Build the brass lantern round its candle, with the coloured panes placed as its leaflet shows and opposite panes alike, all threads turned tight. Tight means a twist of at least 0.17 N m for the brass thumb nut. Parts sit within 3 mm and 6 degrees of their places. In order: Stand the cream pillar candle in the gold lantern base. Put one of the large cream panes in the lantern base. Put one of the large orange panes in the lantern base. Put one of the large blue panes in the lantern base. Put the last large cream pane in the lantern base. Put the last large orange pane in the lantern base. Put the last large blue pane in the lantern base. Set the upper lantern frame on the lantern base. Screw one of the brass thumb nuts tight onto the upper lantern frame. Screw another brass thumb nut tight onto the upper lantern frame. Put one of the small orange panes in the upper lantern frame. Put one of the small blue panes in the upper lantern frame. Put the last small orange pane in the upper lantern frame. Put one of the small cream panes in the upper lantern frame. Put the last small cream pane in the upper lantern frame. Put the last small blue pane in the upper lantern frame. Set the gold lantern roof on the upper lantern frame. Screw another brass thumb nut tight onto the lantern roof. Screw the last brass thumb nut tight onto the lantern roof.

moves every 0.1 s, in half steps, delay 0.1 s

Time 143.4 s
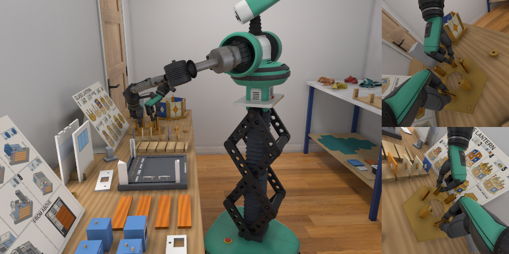C517 R450618660500600500415500447000t516537624i516554626m507545562r490542556l478541551e539544715 L434617635500600500503500400000t516462624i516444626m506455563r490460557l478459551e491542559

Lr500502502
Lr500502502
hold
hold
hold
hold
Ri505472487r500497501l500501500
hold
hold
Rr500498502
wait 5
R500482500 L498480499
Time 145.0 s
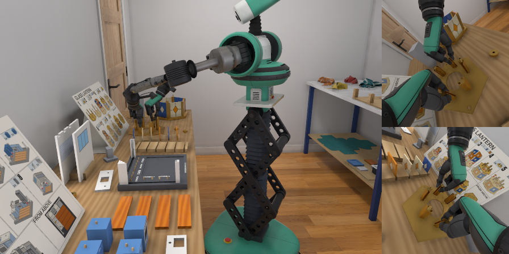C517 R450618660500600500415500447000t516537624i517555626m507545562r490538559l478542551e539544715 L434617635500600500503500400000t516462624i516444626m506455563r490462559l478459551e491542559

R502462501e497472510 L499460502
R502436504 L499436504
R506420509 L504420508
R507408518 L504408518e496462495
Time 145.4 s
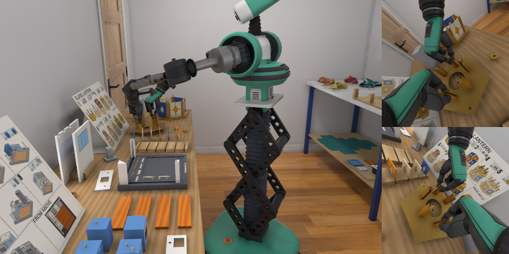C517 R449611661500600500415500447000t516537624i517555627m507545562r490538559l478542551e539539717 L434610636500600500503500400000t515462624i516444626m506455563r490462559l478459551e492540557

R511406528500502500500 L507406530499502502500
R512408537 L510406537
R513410542e521450538 L510408543500502500500
R515412544500502500500 L511410546500502500500
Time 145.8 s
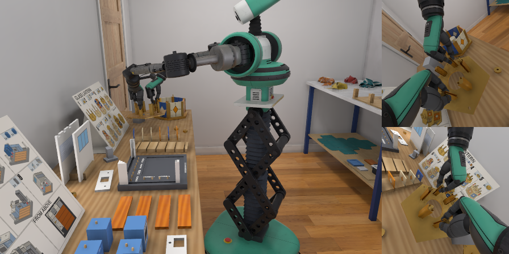C517 R451593666500600500414500448000t516537624i517555627m507545562r490538559l478542551e542530725 L435591641500600500502500400000t515462624i516444626m506455563r490462559l478459551e491533557

R517414548 L511414548500502500500
R521430558498502499500 L516428559500504500500
R523442572500502497500 L519442572
R526464582501504498500 L521462583499504502500
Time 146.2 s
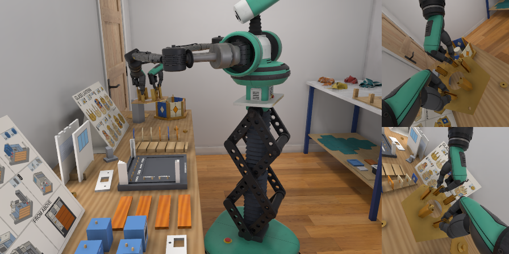C517 R454576676500600499414499450000t516537624i517555627m507545562r490538559l478542551e547522734 L438575652500600500501500400000t515462624i516444626m506455563r490462559l478459551e488528563

R527480588500504500500e543492547 L521478588499504502500
R529492592500504500500e548496546 L523488592500504500500e484490565
R529494592500504500500e548502543 L523492592500504500500e486488572
R529494592500504497500e547506537 L525494591500504500500e491492573
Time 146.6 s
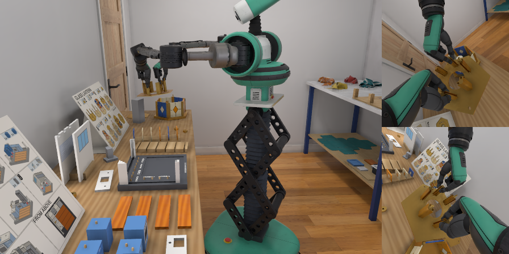C517 R460571695500600500412500452000t516537624i517555627m507545562r490538559l478542551e557520744 L443570671501600499498499400000t515462624i516444626m506455563r490462559l478459551e484526576

R529496592500504497500e545506534 L525494591502504501500e494496575
R529500592500504500500e546508532 L522496591500504503500e499498579
R529502592500504500500e546508529 L522498591500504503500e503498582
R529506592 L522504591502504501500e508500586
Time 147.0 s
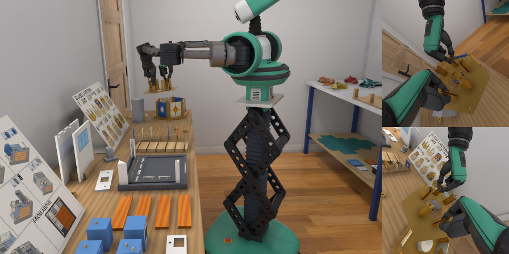C517 R466571714501600499411500455000t516537624i517555627m507545562r490538559l478542551e567522751 L448570690501600499494499400000t515462624i516444626m506455563r490462559l478459551e483525593

R529512589501504498500 L521510588502504501500
R526526582501504498500 L522524581
R523536572500504500500 L519534572500502503500
R516542549 L513538547
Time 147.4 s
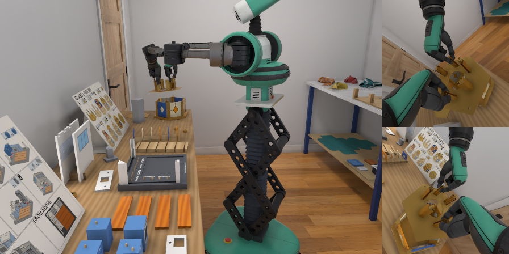C517 R471575732501600499409501458000t516537624i517555627m507545562r490538559l478542551e575525756 L453574710502600499491499400000t515462624i516444626m506455563r490462559l478459551e486526611

R509538524 L506536522502502501500
R505522506 L499520504
L497504498
hold
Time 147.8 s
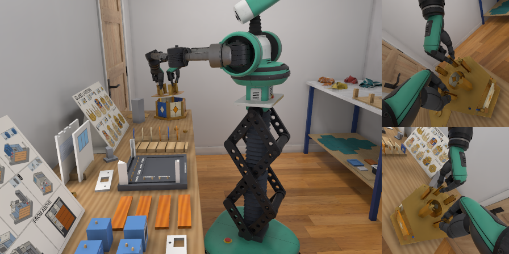C517 R474583739501600498409500459000t516537624i517555627m507545562r490538559l478542551e578529757 L455582717502600499490499400000t515462624i516444626m506455563r490462559l478459551e489531619

R502496501
hold
hold
hold
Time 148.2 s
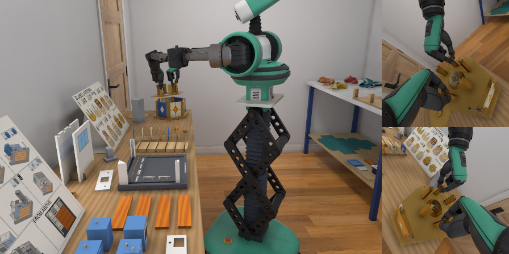C517 R474583739501600499409500459000t516537624i517555627m507545562r490538559l478542551e578529757 L455582717501600499490500400000t515462624i516444626m506455563r490462559l478459551e489531619

hold
R512500491503498502500 L512498487502496504500
R522504487505494506500 L526502479504494508500
R526508485506494509500 L528506476504494508500e482486444
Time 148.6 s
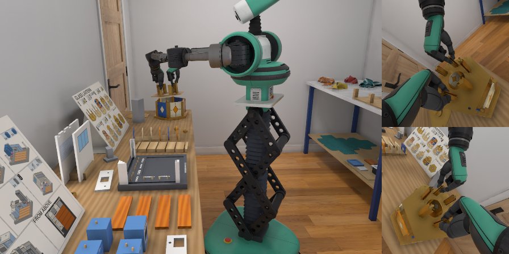C517 R474583739501600499409500458000t516537624i517555627m507545562r490538559l478542551e579529757 L456582716501600500491500400000t515462624i516444626m506455563r490462559l478459551e488531617

R522510487505494506500 L526508479502494507500
R513506492 L515504486502496504500
hold
hold
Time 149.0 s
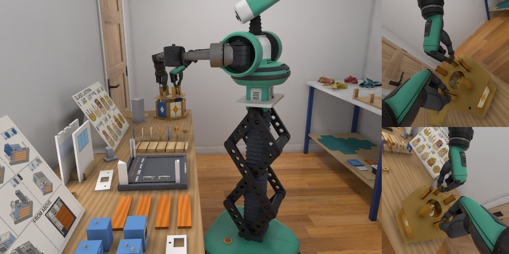C517 R478585736496600502411498455000t516537624i517555627m507545562r490538559l478542551e583530759 L461584713496600502495502400000t515462624i516444626m506455563r490462559l478459551e485529608

hold
hold
hold
hold
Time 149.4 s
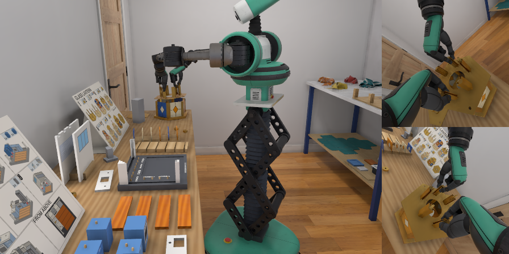C517 R478585736496600502411498455000t516537624i517555627m507545562r490538559l478542551e583530759 L461584713496600502495502400000t515462624i516444626m506455563r490462559l478459551e485529608

hold
hold
R502500501500500503500 L498498496
R503502500500502503500e506494502 L498500496500502503500
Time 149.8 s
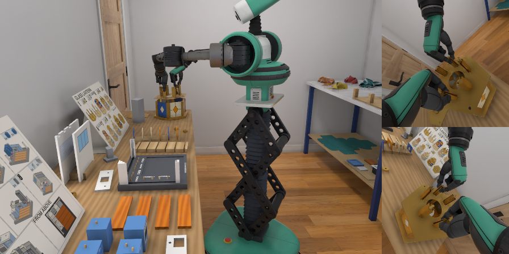C517 R478585736496600502411498455000t516537624i517555627m507545562r490538559l478542551e583530759 L461584713496600502495502400000t515462624i516444626m506455563r490462559l478459551e485529608

R503506500 L498504496
R503506500502502501500 L498506496
R501508498 L497506498
R500506500 L497506498
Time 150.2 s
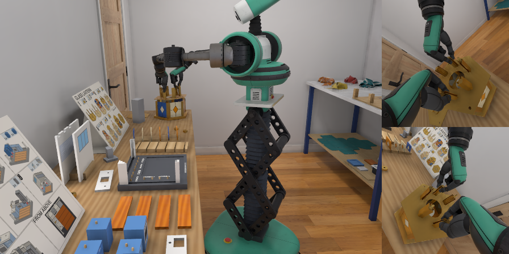C517 R478587736495600503410497456000t516538624i517555627m507545562r490538559l478542551e584529759 L461586713495600503494502400000t515462624i516444626m506455563r490462559l478459551e485530608

R502506501 L500504497
R502506501 L500504497
R502506501 L500506497
R502508501 L500506497
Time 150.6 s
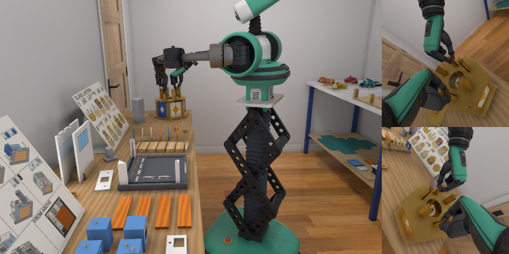C517 R478589736495600503410497456000t516538624i517555627m507545562r490538559l478542551e584530759 L460588713495600503494502400000t515462624i516444626m506455563r490462559l478459551e485531608

R502508501 L500506497
R502508501 L500508497
R500506500 L497506498
hold
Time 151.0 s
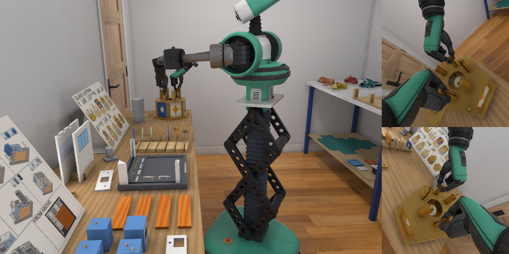C517 R478591736495600503410497456000t517537624i517555627m507545562r490538559l478542551e584531759 L461589712495600503494502400000t515462624i516444626m506455563r490462559l478459551e485532608

L498502499
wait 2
Rt500513496i502485495 Lt501488496i502514495
Rt501500500i500499500 Lt500501500i500501500
Rt500499500i500501500 Li500499500
Rt500499500i500501500 Lt500502500i500499500
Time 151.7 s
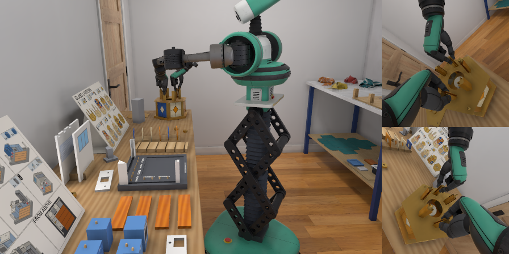C517 R478591735495600503410496456000t517537624i517556627m507545562r490538559l478542551e584531759 L461589712495600503494502400000t515462624i516443626m506455563r490462559l478459551e485532608

Rt500498500i500502500 Lt500502500i500499500
Rt500498499i500504500 Lt500503500i500498500
Rt499491499i498511498m500499504r500501503l501498502 Lt500508500i499491499m500501504r500499503l500501501
Rt498488500i497519498m500499506l500499503 Lt500509500i499488498r500500503l500502505
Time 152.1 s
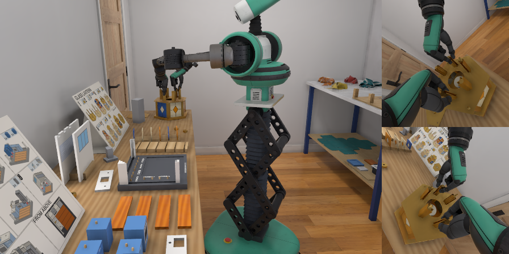C517 R478591736495600503410497456002t517534624i517557627m507545562r490538559l478542551e584531759 L460590712495600503494502400002t515465624i516441626m506455563r490462559l478459551e485532608

R500502500t498492500m500501507r500500503l501498505 Li499489498m500501508r500500503
Rt499498501i499505499m500500506r500501504l500499503 Li499496500m500500505r500499504l500501503
Rt500501500i501496500m500500505 Li500501501m500500506l500500502
Ri501494500m500499504r500502503l500500502 Li500503501m500500502
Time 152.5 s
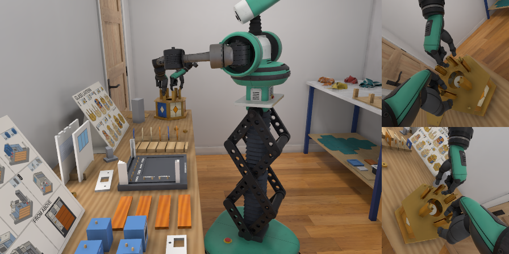C517 R478591736495600503410497456020t515524624i514574625m507545570r490538563l478540556e584531759 L460590712495600502494502400016t515473624i515429624m506457570r490462563l478461556e485532608

Rr500501501 Lm500500502r500499501l501500502
Rr500501501 Lm500500502r500499501
Rl500500502 Ll500500502
Ll500500502
hold
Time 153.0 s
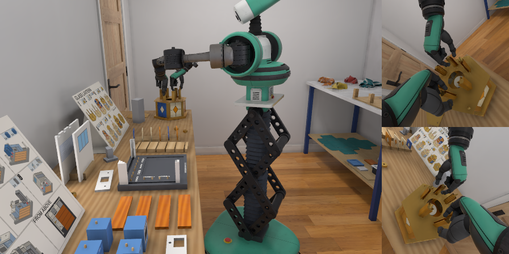C517 R478591736495600503410497456015t515526624i515568625m507543574r490540566l478540559e584531759 L460590712495600502494502400015t515474624i515432625m507457574r490460566l478461559e485532608

Rl501499501
hold
R500490500
R500472500
R500452500
R501434498
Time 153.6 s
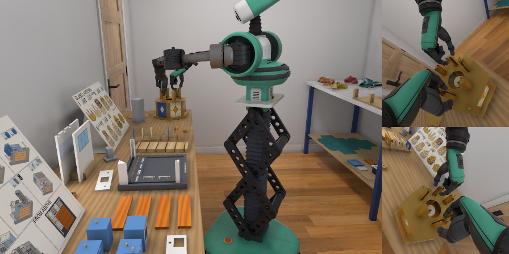C517 R478587736495600503410497456015t515526624i515568625m507543574r490540566l479539560e584530759 L460590712495600502494502400015t515474624i515432625m507457574r490460566l479461560e485532608

R501442498
hold
hold
hold
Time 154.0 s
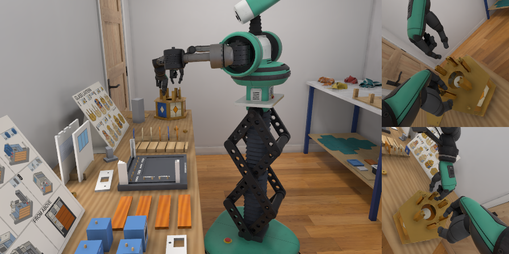C517 R478578736495600503410497456015t515526624i515568625m507543574r490540566l479539560e585527759 L460590712495600503494502400015t515474624i515432625m507457574r490460566l479461560e485532608

hold
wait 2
Rt500496502i500505502m499500505
Rt499485502i501514502m499504521
Rt500473501i503528501m498525543
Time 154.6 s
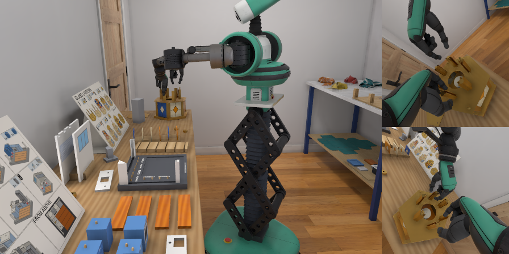C517 R478579736495600503410497456019t515523625i515571626m506543577r490540566l479539560e584527759 L460590712495600502494502400015t515474624i515432625m507457574r490460566l479461560e485532608

Rt500470498i506530497m499549545
Rt501476496i506520497m500557528
Rt500487497i505510497m502535509
Ri503507498m502519500
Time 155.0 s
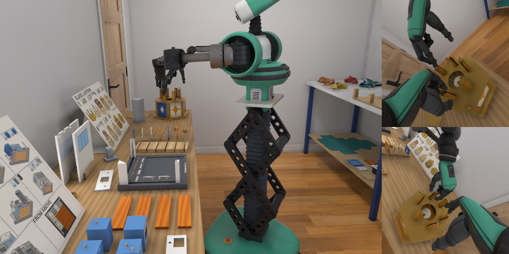C517 R478579736495600503410497456090t515492624i521599626m505595626r490540566l479539560e584527759 L460590712495600502494502400015t515474624i515432625m507457574r490460566l479461560e485532608

R502498501t500498500
hold
Rm500502500
hold
Rt500504501i500495501m500495500 L500492500
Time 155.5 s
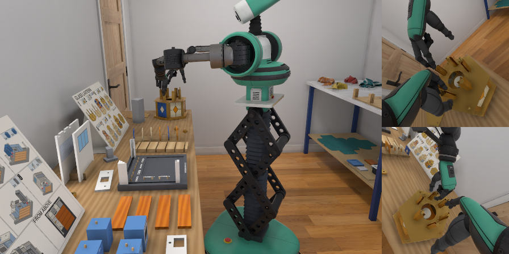C517 R478579736495600503410497456096t515488623i524606624m506606625r490540566l479539560e585527759 L460590712495600502494502400015t515474624i515432625m507457574r490460566l479461560e485532608

Rt500510501i500489501m500489500 L500474500
Rt500511501i500488501m500488500 L500456500
Rt500513500i500488500m500488500 L501446498
Rt500512500i500489500m500488500 L500434493e498464489
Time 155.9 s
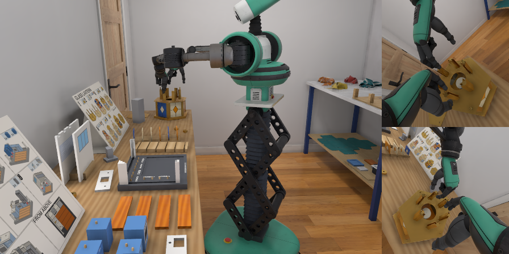C517 R478579736495600503410497456084t515497624i523595626m506597625r490540566l479539560e585527759 L460585712495600503494502400015t515474624i515432625m507457574r490460566l479461560e485530608

Rt500512500i500489500m500488500 L497418480500496500500
Rt500514500i500489500m500488500 L492418454500486500500
Rt500512500i500489500m500488500 L490442413500474497500
Rt500501500i500497500m500497500 L487464383500466497500e500464383
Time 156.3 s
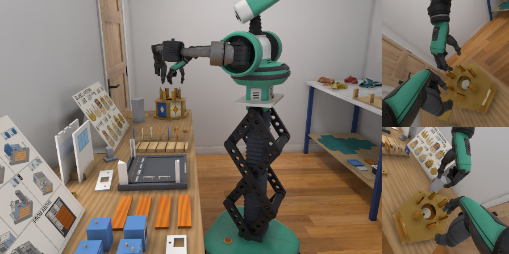C517 R478579736495600503410497456055t515512624i523582626m506582625r490540566l479539560e585527759 L460569708494600503499502400015t515474624i515432625m507457574r490460566l479461560e484522601

Rt500506499i500496499m500496499r500500499l500500499 L486476372500464497500
R500498497t500499500i500498500m500498500r500500501l500501500 L487478373498464499500
Rt500504500i500496500m500496500l500501500 L487480373497464498500
Rt500503500i500498500m500498500r500500501l501500500 L486480375498462496500
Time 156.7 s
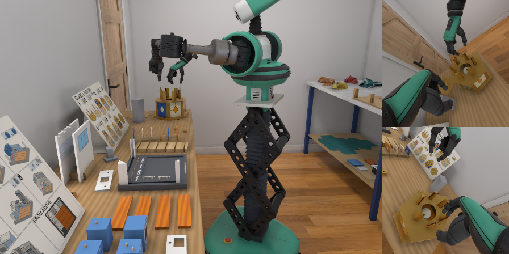C517 R478579736495600503410497456042t515519624i523575625m506575625r490540565l479539559e585527759 L456562681495600502525503403015t515474624i515432625m507457574r490460566l479461560e485516575

Rt501516497i500493499m500493498r500500498l500500498 L486482375498462496500e543498400
Rt500502500i500499500m500499500r500500499l500499500 L487482373498464496500e551502401
Rt500506499i500496499m500496499r500500499l500500499e500494500 L486480372500464497500e557512407
Rt499494501i500502500m500503501r500500501l500500501 L486480372498464499500e561516415
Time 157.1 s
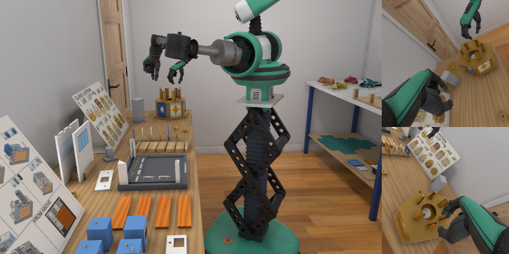C517 R478579736495600503410497456027t516528623i523570625m506570624r490540565l479539558e585527759 L453558654496600501550502414015t515474624i515432625m507457574r490460566l479461560e494516553

L485480374497464498500
Ri500503501 L485480374498462496500
L485480374498462496500
L485480374498464499500
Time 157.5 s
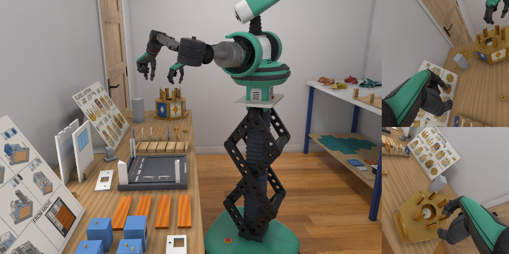C517 R478579736495600503410497456035t515523624i523572625m506572625r490540566l478539559e585527759 L450554627498600500572502431015t515474624i515432625m507457574r490460566l479461560e507521536

L485480374498464499500
L485480376500464497500
L486480382500466497500
L487484398498470499500
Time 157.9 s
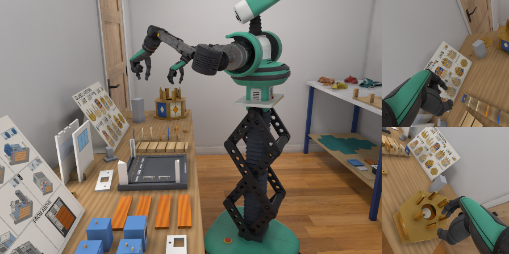C517 R478579736495600503410497456036t515522624i523573625m506573625r490540566l478539559e585527759 L447549600499600500588501453015t515474624i515432625m507457574r490460566l479461560e521527526

L490488423497478498500
R500490500 L493492452498486499500
R501472498500498500500 L496496479e504506501
R503454482500496500500 L499500494498498499500e499508502
